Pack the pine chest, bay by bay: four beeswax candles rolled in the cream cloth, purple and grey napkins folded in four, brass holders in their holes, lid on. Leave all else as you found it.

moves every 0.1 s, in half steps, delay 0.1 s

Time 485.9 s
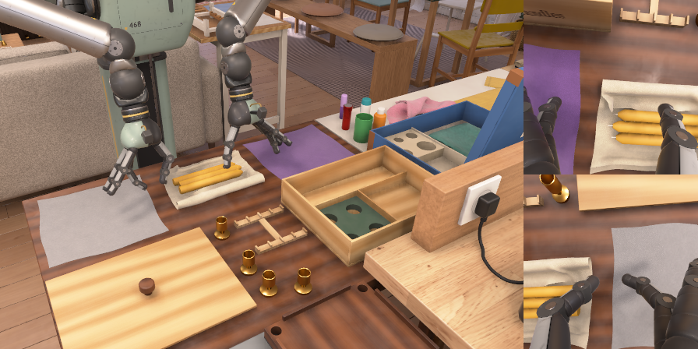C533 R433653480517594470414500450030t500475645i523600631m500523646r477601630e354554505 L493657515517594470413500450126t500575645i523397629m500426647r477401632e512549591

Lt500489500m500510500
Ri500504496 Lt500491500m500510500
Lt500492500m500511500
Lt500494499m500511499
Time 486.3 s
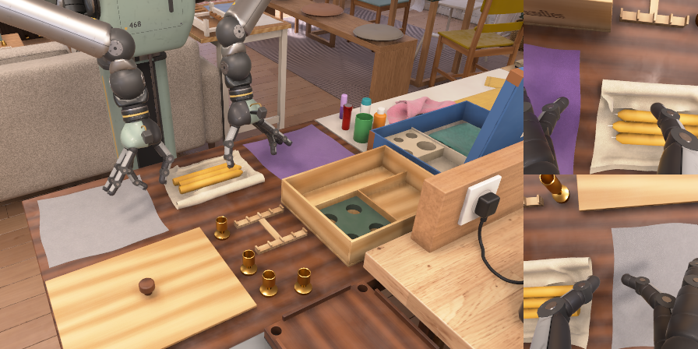C533 R433653480517594470414500450028t500476645i523600632m500522646r477601630e354554505 L493657515517594470413500450108t500563646i523397629m500437647r477398630e512549591

Lt500495499m500511499
Lt500495499m500511500
Lt500493500m500511501
Lt500492500m500512501
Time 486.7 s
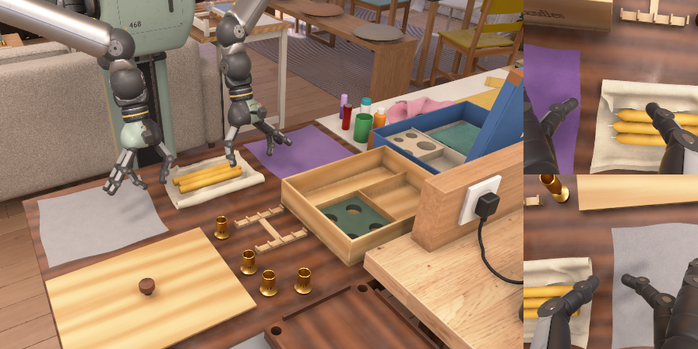C533 R433653480517594470414500450028t500476645i523600631m500522646r477601630e354554505 L493657515517594470413500450089t500557645i523397629m500450646r477398630e512549591

Lt500491500m500512500
Lt500491500m500511500
Lt500491500m500511500
Lt500492500m500512500
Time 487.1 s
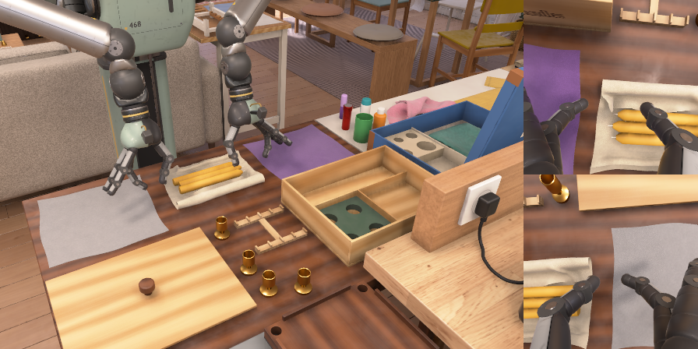C533 R433653480517594470414500450028t500476645i523600631m500522646r477601630e354554505 L493657515517594470413500450067t500548645i523397629m500464647r477398630e512549591

Lt500492500m500506500
Lt500491500m500506500
Lt500489500
Lt500488500
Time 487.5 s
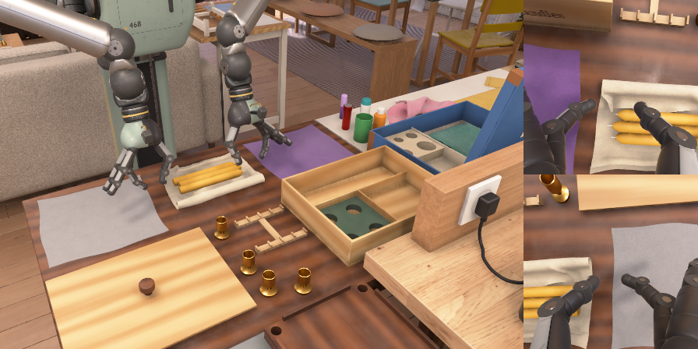C533 R433653480517594470414500450028t500476645i523600631m500522646r477601630e354554505 L493657515517594470413500450049t500540645i523397629m500473647r477398630e512549591

Lt500499499m500503499
Lt500496499i500502501m500508498r500501501
Lt500498500i500501500m500500499r500499499
Lt500495500m500498500
